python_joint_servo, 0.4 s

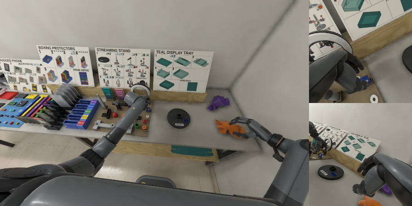R joints -11 14 41 113 84 -83 -43, 430 -404 183, 32 50 -81, 82 28 49, 36, tips 17 20 124, 26 73 125, 6 73 125, -15 73 121. L joints 15 14 -24 92 13 -60 34, 613 109 87, -1 -26 -97, -100 2 0, 32, tips 17 -23 123, 26 -71 125, 6 -71 125, -13 -40 66. Torso joints 759. Head 6 50. Camera 127 8 709, 64 7 -77, 10 -99 0
right.servo_j([-0.199, 0.241, 0.722, 1.975, 1.461, -1.451, -0.742])
right.gripper.move(0.036)
right.move_thumb(0.017, 0.020, 0.124)
right.move_index(0.026, 0.073, 0.125)
right.move_middle(0.006, 0.073, 0.125)
right.move_ring(-0.015, 0.073, 0.121)
left.servo_j([0.267, 0.249, -0.419, 1.607, 0.229, -1.056, 0.591])
left.gripper.move(0.032)
left.move_thumb(0.017, -0.023, 0.123)
left.move_index(0.026, -0.071, 0.125)
left.move_middle(0.006, -0.071, 0.125)
left.move_ring(-0.013, -0.040, 0.066)
torso.move(0.759)
head.move(0.102, 0.873)

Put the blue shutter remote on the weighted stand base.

right.servo_j([-0.199, 0.241, 0.722, 1.975, 1.460, -1.451, -0.741])
right.move_thumb(0.017, 0.021, 0.124)
left.servo_j([0.263, 0.241, -0.424, 1.556, 0.230, -0.999, 0.583])
left.gripper.move(0.021)
left.move_thumb(0.017, -0.028, 0.124)
left.move_index(0.025, -0.065, 0.125)
left.move_middle(0.006, -0.065, 0.125)
